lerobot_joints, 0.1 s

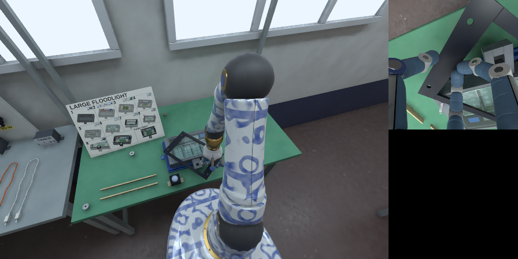R joints 15 29 4 135 -13 17 -37, 367 -69 872, -2 -3 -100, 78 62 -4, 20, tips 0 -30 146, 8 10 141, -6 10 141. Torso joints 586. Base. Camera 13 128 1605, 61 -19 -77, -29 -96 0
{"j1.pos": 14.9, "j2.pos": 28.6, "j3.pos": 4.1, "j4.pos": 135.3, "j5.pos": -13.3, "j6.pos": 17.5, "j7.pos": -36.8, "grip.pos": 14, "thumb_x.pos": 0.0, "thumb_y.pos": -30.1, "thumb_z.pos": 146.4, "index_x.pos": 7.6, "index_y.pos": 10.5, "index_z.pos": 141.0, "middle_x.pos": -5.6, "middle_y.pos": 10.2, "middle_z.pos": 141.2, "t1.pos": 585.5, "forward.pos": 0.0, "left.pos": 0.0, "turn_left.pos": 0.0}

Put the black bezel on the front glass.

{"j1.pos": 17.9, "j2.pos": 27.5, "j3.pos": 6.2, "j4.pos": 136.5, "j5.pos": -12.4, "j6.pos": 16.2, "j7.pos": -38.8, "grip.pos": 4, "thumb_x.pos": 0.0, "thumb_y.pos": -7.1, "thumb_z.pos": 136.4, "index_x.pos": -4.0, "index_y.pos": -2.5, "index_z.pos": 132.0, "middle_x.pos": 6.8, "middle_y.pos": -3.7, "middle_z.pos": 131.2, "t1.pos": 585.6, "forward.pos": 0.1, "left.pos": -0.1, "turn_left.pos": 0.0}
